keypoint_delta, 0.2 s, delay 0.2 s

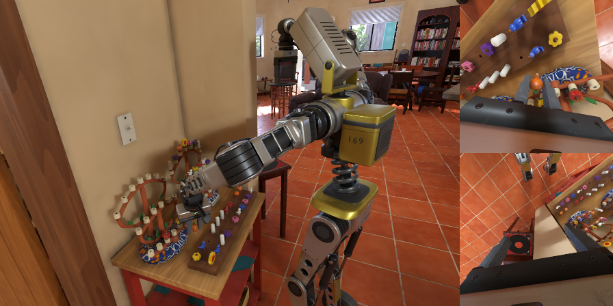R 240 127 1142, 0 100 0, -72 0 -69, 110. L -163 588 734, -10 97 24, -91 0 -40, 25. Base. Camera 1456, -2 38 92, 100 6 0

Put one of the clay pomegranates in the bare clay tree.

R500500500 L418467462504501503496501499 B500500500
